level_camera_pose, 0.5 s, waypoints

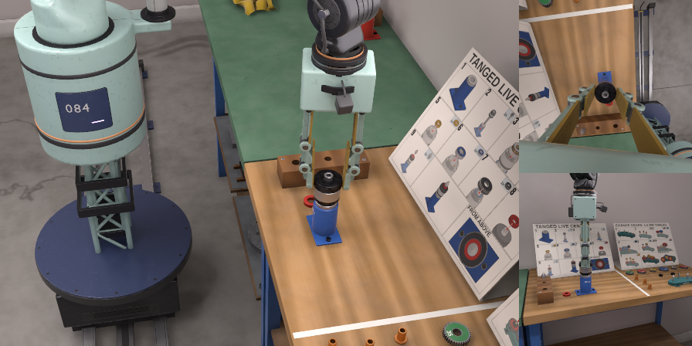R 130 796 970, 0 100 0, -100 0 7, 53. Camera 940, 0 63 77, 100 0 0
R532699493500600500400500507053

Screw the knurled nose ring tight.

R533699493500600500439500579044
